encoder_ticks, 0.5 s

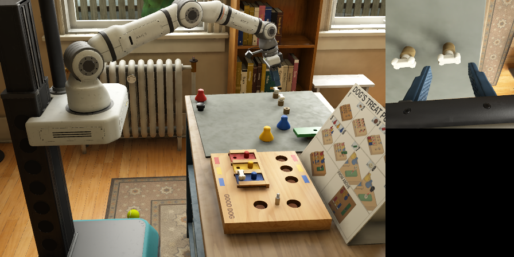R joints -27 68 45 -7 53 26, 756 335 87, 27 2 -96, -8 100 0, 54. Torso joints 497. Base. Camera 364 -1428 751, 2 89 -45, 100 -2 0
1746,2824,2563,1973,2656,2338,54,497,0,0,2048

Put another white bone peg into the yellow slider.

1748,2846,2559,1977,2635,2323,54,497,0,0,2048
